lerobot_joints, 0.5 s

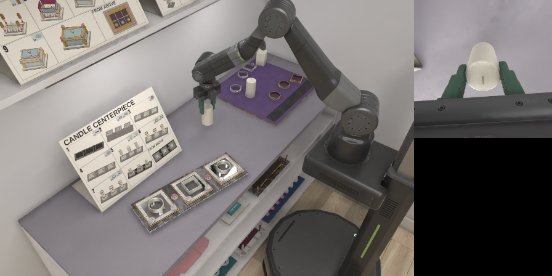R joints -19 55 72 0 53 33, 633 128 125, 0 0 -100, -25 -97 0, 47. Torso joints 537. Base. Camera -157 1075 1107, 47 -56 -68, -77 -64 -1
{"j1.pos": -19.0, "j2.pos": 54.8, "j3.pos": 72.1, "j4.pos": -0.1, "j5.pos": 52.7, "j6.pos": 33.3, "grip.pos": 43, "t1.pos": 536.6, "forward.pos": 0.0, "left.pos": 0.0, "turn_left.pos": 0.0}

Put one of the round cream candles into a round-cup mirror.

{"j1.pos": -31.2, "j2.pos": 53.3, "j3.pos": 73.9, "j4.pos": 0.1, "j5.pos": 52.5, "j6.pos": 45.3, "grip.pos": 34, "t1.pos": 536.6, "forward.pos": 0.0, "left.pos": 0.1, "turn_left.pos": 0.0}
